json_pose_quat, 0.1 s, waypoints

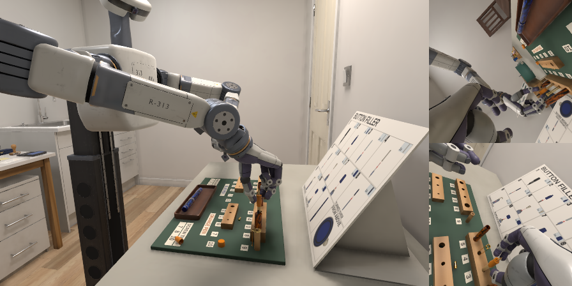R 545 -276 893, 7 4 -100, 70 71 8, 21, tips 14 29 124, 23 64 125, 6 65 126, -10 40 66, -21 39 59. L 477 -120 980, 77 -64 0, 64 77 0, 30, tips 15 -24 124, 24 -69 126, 6 -69 125, -10 -40 66, -22 -39 60. Base. Camera 570 -825 1121, -22 96 -18, 97 22 -3
{"right": {"position": [0.545, -0.276, 0.893], "rotation": [0.024, 0.382, 0.923, 0.031], "gripper": 0.021, "thumb": [0.014, 0.029, 0.124], "index": [0.023, 0.064, 0.125], "middle": [0.006, 0.065, 0.126], "ring": [-0.010, 0.040, 0.066], "little": [-0.021, 0.039, 0.059]}, "left": {"position": [0.477, -0.120, 0.980], "rotation": [0.665, 0.243, 0.663, -0.241], "gripper": 0.030, "thumb": [0.015, -0.024, 0.124], "index": [0.024, -0.069, 0.126], "middle": [0.006, -0.069, 0.125], "ring": [-0.010, -0.040, 0.066], "little": [-0.022, -0.039, 0.060]}, "base": [0.000, 0.000, 0.000]}

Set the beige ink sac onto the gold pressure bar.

{"right": {"position": [0.545, -0.274, 0.893], "rotation": [0.017, 0.382, 0.924, 0.019], "ring": [-0.010, 0.041, 0.065]}, "left": {"position": [0.477, -0.121, 0.980], "rotation": [0.660, 0.244, 0.666, -0.245], "gripper": 0.031, "index": [0.024, -0.070, 0.125], "ring": [-0.010, -0.040, 0.065], "little": [-0.021, -0.039, 0.060]}}
